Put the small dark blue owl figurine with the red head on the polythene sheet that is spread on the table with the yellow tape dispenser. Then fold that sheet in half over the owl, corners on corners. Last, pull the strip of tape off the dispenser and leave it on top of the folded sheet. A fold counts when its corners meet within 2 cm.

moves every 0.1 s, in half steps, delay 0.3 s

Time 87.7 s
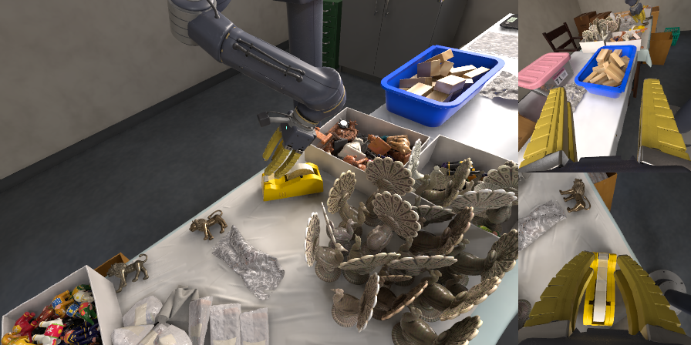C545 R487625379443582496492500600035e454539420 L675589540457531415412510547110e659568666

R500512500
hold
hold
R500500500500500500482
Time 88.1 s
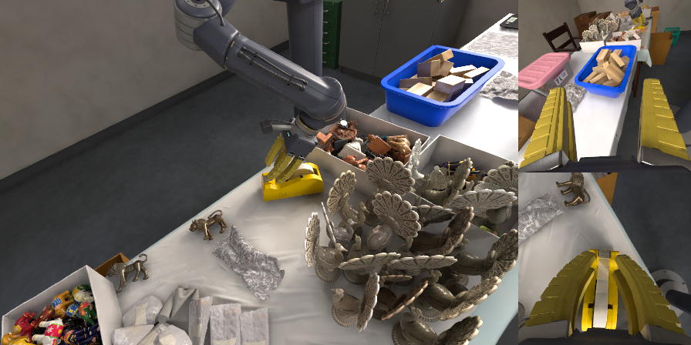C545 R488630379442582496492500600033e456542420 L675589540457531415412510547110e659568666

hold
hold
hold
hold
hold
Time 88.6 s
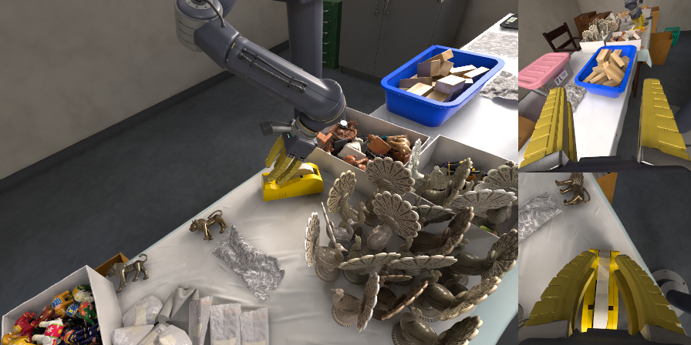C545 R488631379442582496492500600031e456542420 L675589540457531415412510547110e659568666

hold
hold
R500500500500500500506
hold
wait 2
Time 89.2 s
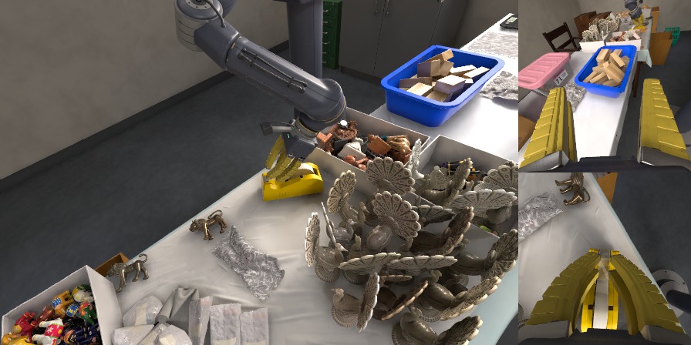C545 R488631379442582496492500600016e456542420 L675589540457531415412510547110e659568666

R500502500
R500508500
R500510500500500500489
hold
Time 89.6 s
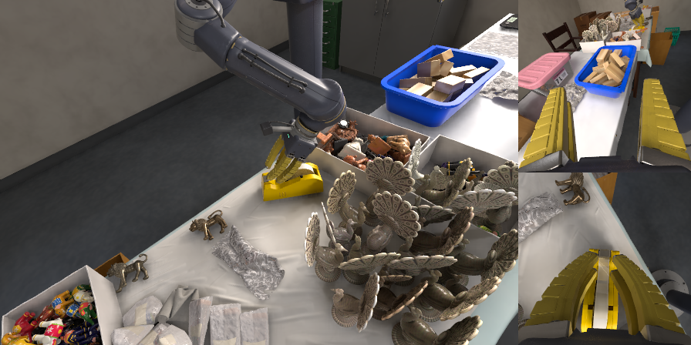C545 R488631379442582496492500600023e456542420 L675589540457531415412510547110e659568666

hold
hold
hold
hold
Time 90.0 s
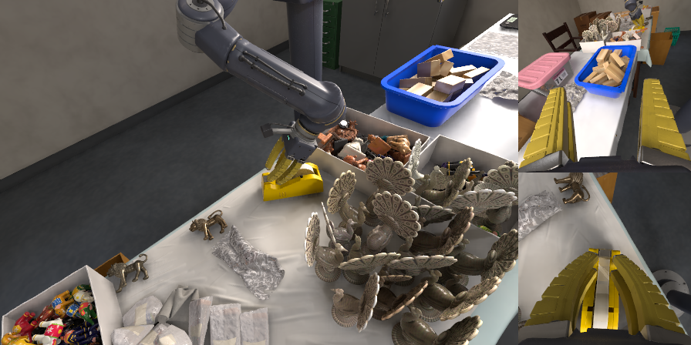C545 R488632379442582496492500600023e456543420 L675589540457531415412510547110e659568666

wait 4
R500498500
R500494500
R500490500
R502486499
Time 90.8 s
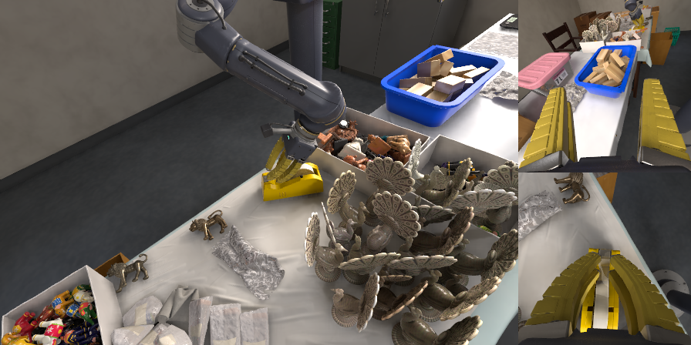C545 R488632379442582496492500600014e456543420 L675589540457531415412510547110e659568666

R502482499
R503480501500500500497
R505482501
R507486500
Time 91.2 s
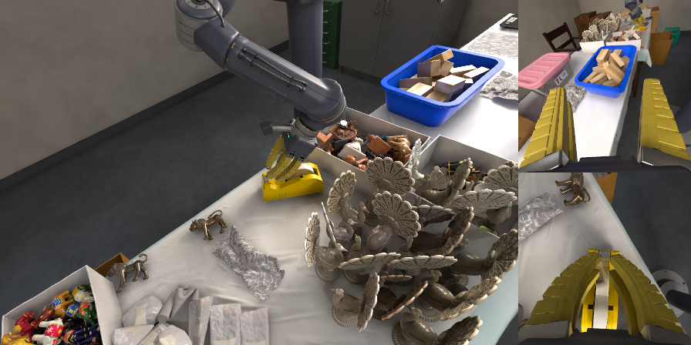C545 R488630378442582496492500600014e456542420 L675589540457531415412510547110e659568666

R507490500
R504494500
hold
R500500500
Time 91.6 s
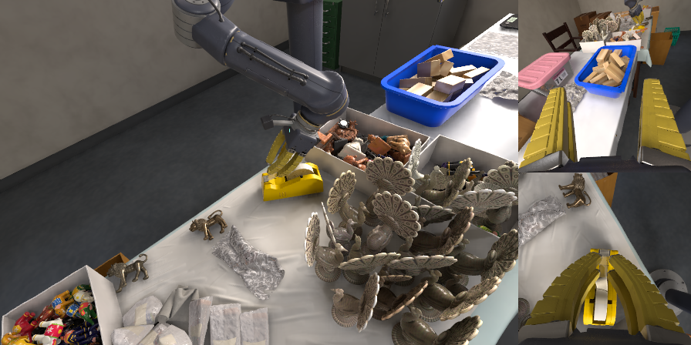C545 R489626379443582496492500600012e456540420 L675589540457531415412510547110e659568666

hold
hold
R500500500500500500521
hold
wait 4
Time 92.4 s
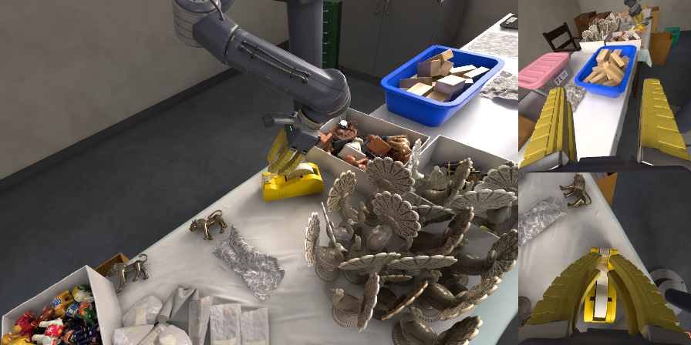C545 R489625379442582496492500600012e456540419 L675589540457531415412510547110e659568666

hold
hold
hold
hold
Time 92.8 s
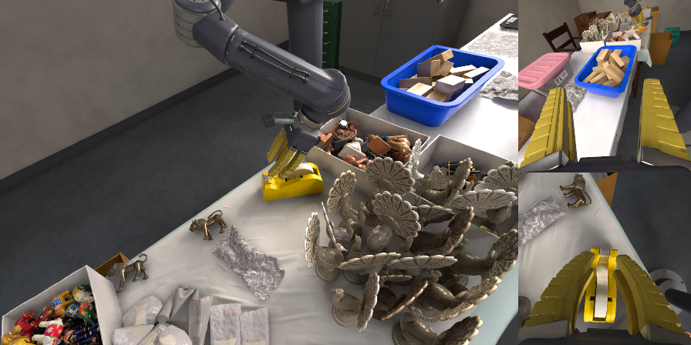C545 R489625379442582496492500600034e456539419 L675589540457531415412510547110e659568666

R498504501
R497510499
R495518499
R495524499
R495528499
R495526499
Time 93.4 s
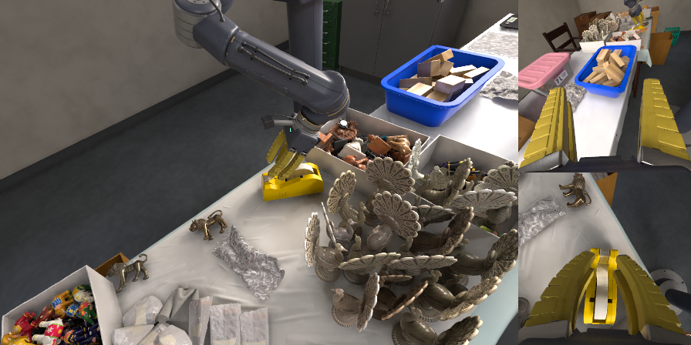C545 R489627378442582496492500600034e456540420 L675589540457531415412510547110e659568666

R496520500
R497512499
hold
R500502500
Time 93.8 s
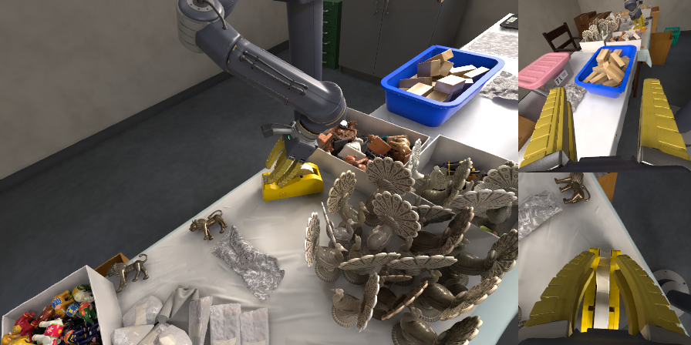C545 R488633378442582496492500600034e457543420 L675589540457531415412510547110e659568666

R500500500500500500465
hold
hold
hold
hold
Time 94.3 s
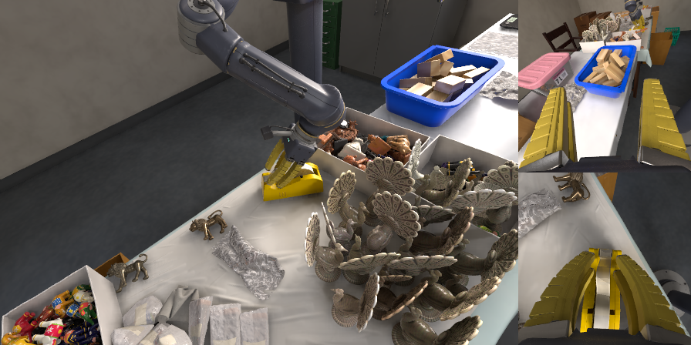C545 R487634378442582496492500600034e457544420 L675589540457531415412510547110e659568666

hold
hold
hold
hold
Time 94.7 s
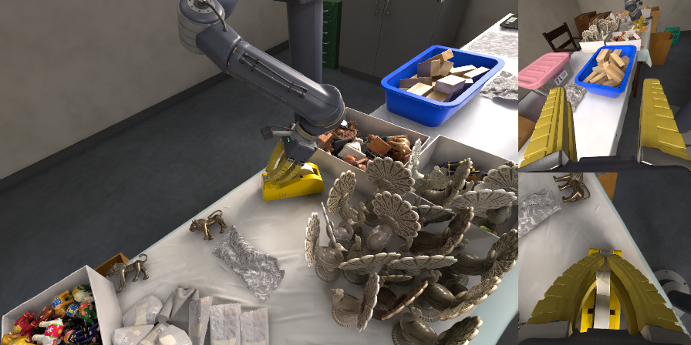C545 R487634378442582496492500600000e457544420 L675589540457531415412510547110e659568666

hold
hold
R500496500
R500490500
R500480500
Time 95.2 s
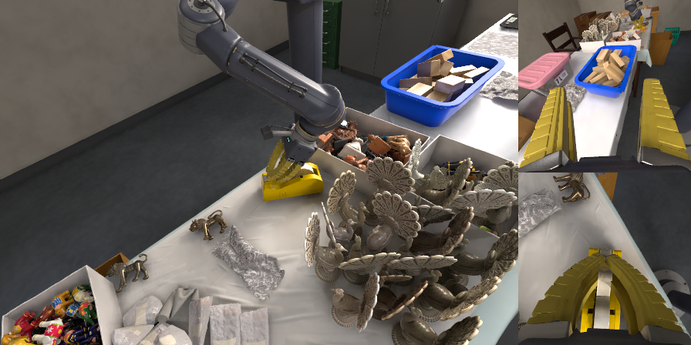C545 R487634378442582496492500600000e457544420 L675589540457531415412510547110e659568666

R500472500
R507468500
R514470501
R522472501e511478491
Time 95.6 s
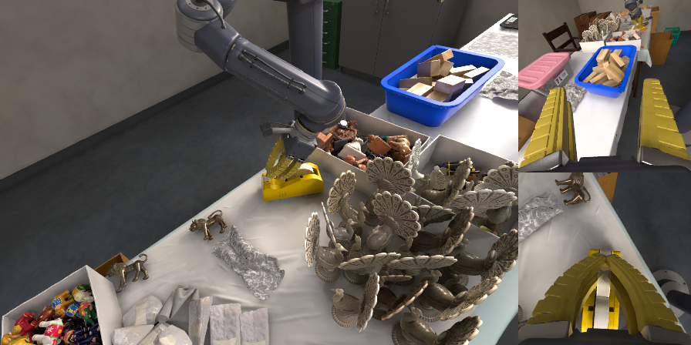C545 R487631378442582496492500600000e456543420 L675589540457531415412510547110e659568666

R526476501e519472489
R529478502500500500500e522480490
R532482502e520488491
R532484502
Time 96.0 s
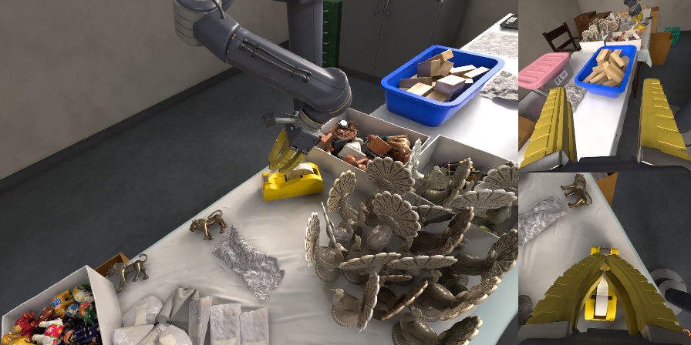C545 R491624378443582496492500600000e457539419 L675589540457531415412510547110e659568666

R532484502
R527480503
R524478502e517482493
R520474502e515472494
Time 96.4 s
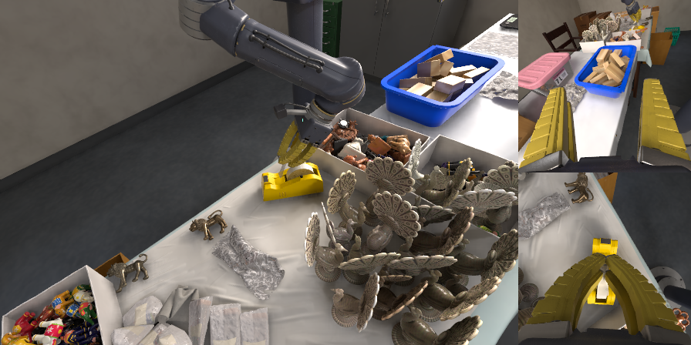C545 R498620379443582495492500600000e461535417 L675589540457531415412510547110e659568666

R514468501e509472495
R512468500
R510472501
R507478500
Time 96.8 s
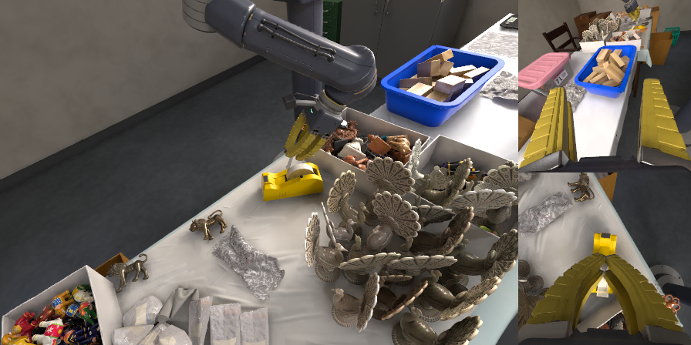C545 R502615379443582495492500600000e465532416 L675589540457531415412510547110e659568666

R504486500
R502494499
hold
R500500500
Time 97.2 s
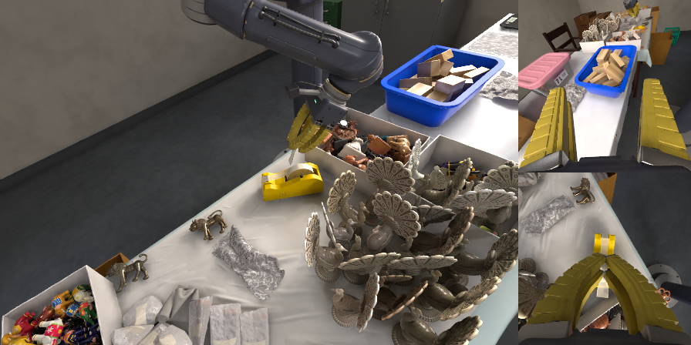C545 R504609380443582495492500600000e466528415 L675589540457531415413510547110e659568666

hold
R500500500500498500500
R497500495500494500500
R491500489500488500500
R483500480500480500500
R477500472498470501500
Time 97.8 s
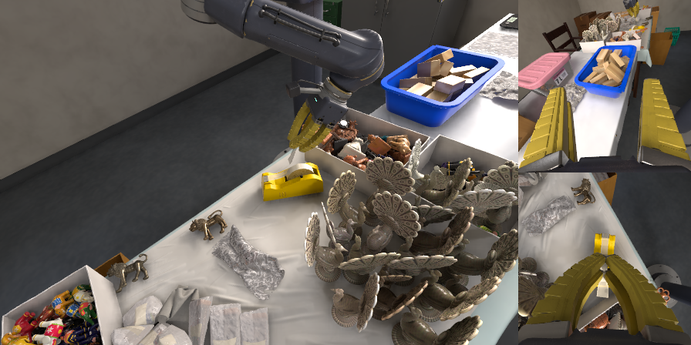C545 R504609379443582495491500600000e466527415 L675589540457531415412510547110e659568666

R474502469498466501500
R475502466499464503500
R474500464499462503500
R474500464498462501500
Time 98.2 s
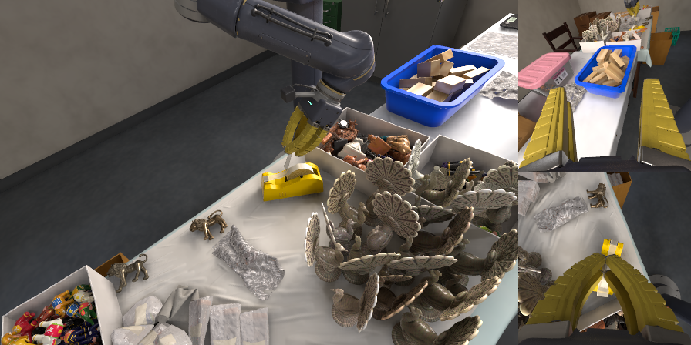C545 R500609374444581484474500596000e462527416 L675589540457531415413510547110e659568666

R472500465498462501500
R475502466498462501500
R474502464498464501500
R474502464498464501500
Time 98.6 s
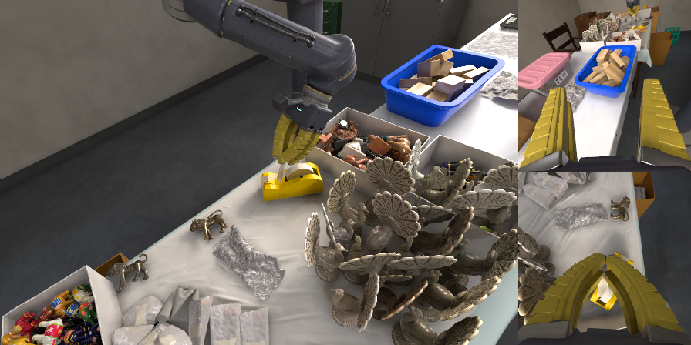C545 R495609367449580469448500586000e455526418 L675589540457531415412510547110e659568666

R476504463498462501500
R476506463498462501500
R476508463496462500500
R478508462496462500500
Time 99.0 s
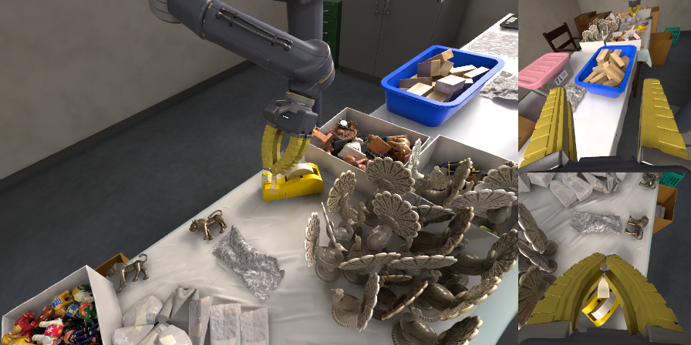C545 R489610359459580456427500568000e446526422 L675589540457531415412510547110e659568666

R478510462497462499500
R477512460497462499500
R477514460497462499500
R478514459497462499500e479498515
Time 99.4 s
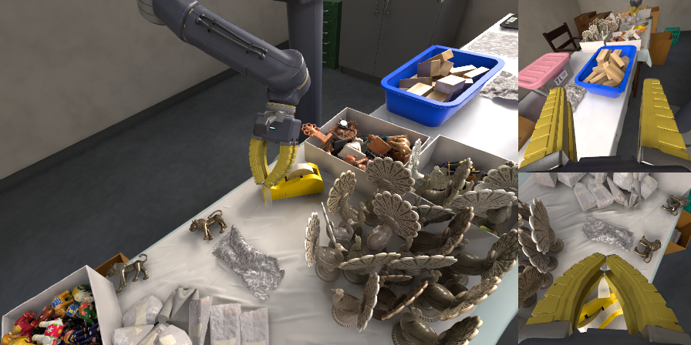C545 R485611350473578444410500545000e438527426 L675589540457531415412510547110e659568666

R480516458497464499500
R480518458496464500500
R480518458496462500500
R480520458497462499500
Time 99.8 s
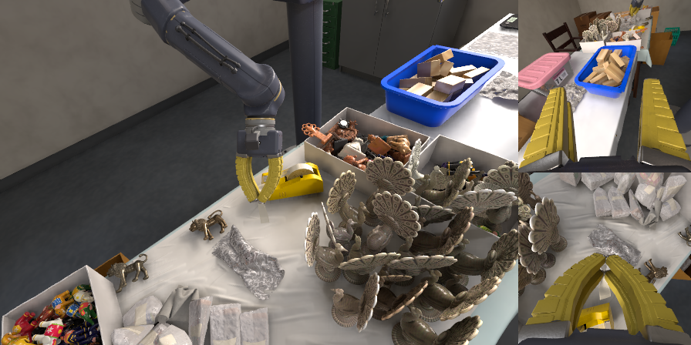C545 R480615342489577438402500518000e432527430 L675589540457531415412510547110e659568666

R480520458499462498500
R481520460497464499500
R483514468497470499500
R488510477497478499500
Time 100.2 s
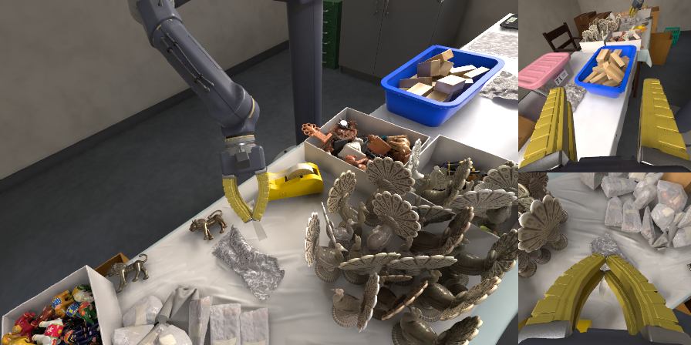C545 R476619333507576436401500490000e430528432 L675589540457531415412510547110e659568666

R491508480497482499500
R491508480497484499500
R492506482500486500500
R495506487500488500500
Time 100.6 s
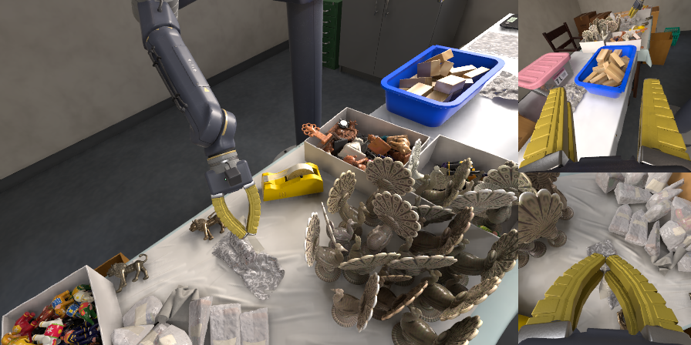C545 R473622326520575437405500469000e432530430 L675589540457531415412510547110e659568666

hold
R499500498
hold
R500500500
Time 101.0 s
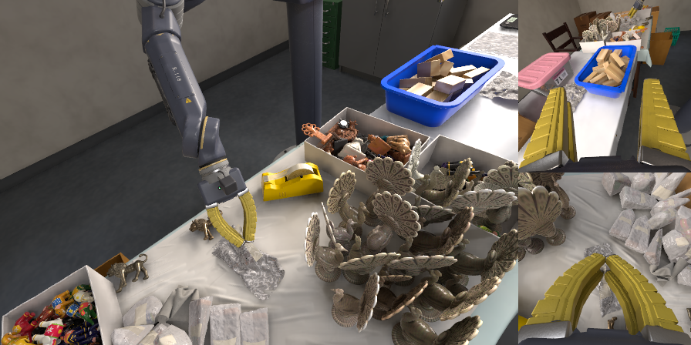C545 R471623323526575439408500460000e434533429 L675589540457531415413510547110e659568666

hold
R502502499
R504508495500496500500
R508516490500492500500
R514528485500488500500
R519538482500484500500
